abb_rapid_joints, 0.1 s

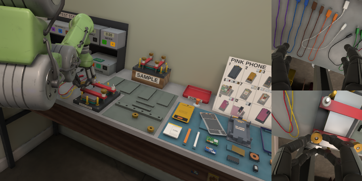R joints -34 -12 81 36 132 131 -128, 446 48 82, 0 0 -100, 40 -91 0, 21, tips 18 -18 146, 18 18 146, -18 6 142, -18 -6 142. L joints 34 9 75 23 128 137 -146, 496 480 146, 0 0 -100, 50 -87 0, 126, tips 18 74 147, 18 -74 147, -18 -74 147, -18 74 147. Torso joints 744. Base. Camera -122 -545 498, 77 43 -46, 54 -84 11
T_ROB_R: MoveAbsJ [-34.0,-12.3,80.8,35.5,132.2,131.0,-127.6], vmax, fine, tool0;
T_ROB_R: g_MoveTo 20.7;
T_ROB_R: Set_thumb [18.4,-18.5,146.0];
T_ROB_R: Set_index [18.4,18.2,145.9];
T_ROB_R: Set_middle [-18.4,6.1,141.6];
T_ROB_R: Set_ring [-18.4,-6.1,141.7];
T_ROB_L: MoveAbsJ [34.2,9.5,74.8,23.2,128.1,137.1,-146.2], vmax, fine, tool0;
T_ROB_L: g_MoveTo 126.1;
T_ROB_L: Set_thumb [18.4,74.0,146.6];
T_ROB_L: Set_index [18.4,-74.1,146.5];
T_ROB_L: Set_middle [-18.4,-74.1,146.5];
T_ROB_L: Set_ring [-18.4,74.1,146.5];
Set_torso [744.1];
Set_base [0.0,0.0,0.0];

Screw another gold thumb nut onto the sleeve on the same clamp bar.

T_ROB_R: MoveAbsJ [-34.9,-9.5,75.3,40.1,129.9,134.5,-100.0], vmax, fine, tool0;
T_ROB_R: g_MoveTo 5.7;
T_ROB_R: Set_thumb [18.4,-1.5,140.0];
T_ROB_R: Set_index [18.4,-4.8,136.9];
T_ROB_R: Set_middle [-18.4,-3.7,137.1];
T_ROB_R: Set_ring [-18.4,3.7,137.1];
T_ROB_L: MoveAbsJ [34.2,9.5,74.7,23.2,128.2,137.1,-146.2], vmax, fine, tool0;
Set_base [0.1,0.1,0.0];
